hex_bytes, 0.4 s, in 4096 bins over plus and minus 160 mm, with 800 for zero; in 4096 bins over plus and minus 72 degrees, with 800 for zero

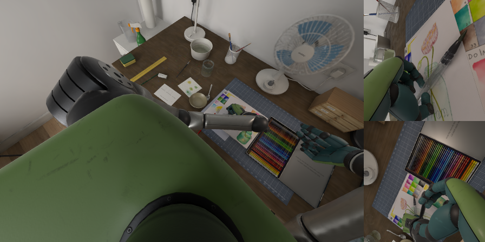R 419 398 121, -34 42 84, 54 82 -19, 33, tips 15 23 124, 24 71 126, 6 71 125, -10 40 66, -22 39 60. L 272 663 293, -45 89 10, -25 -1 -97, 3, tips 18 -33 106, 18 -58 108, 6 -45 64, -10 -41 58, -21 -41 52. Camera 675, 0 93 36, 100 0 0

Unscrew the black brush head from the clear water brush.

800800800800800800A6780080080080080080080080080080080080080080080079C80573E800800800FFF7FE7A47DB80F84E7CF8008008007F77F27FA800800800
